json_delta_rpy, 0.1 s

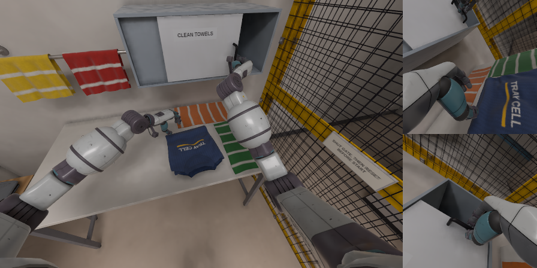R 901 -171 497, 97 25 1, 25 -97 0, 0, tips 21 48 153, 29 67 154, 6 66 154. L 725 159 193, 30 -21 -93, -76 53 -37, 55, tips 21 -20 153, 30 -96 155, 6 -96 155. Base. Head 0 46. Camera 118 1 764, 69 0 -72, 0 -100 0

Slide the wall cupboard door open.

{"right": {"position": {"x": -4.1, "y": 14.5, "z": 0.1}, "rotation": {"roll": 0.0, "pitch": 0.0, "yaw": 0.3}}}
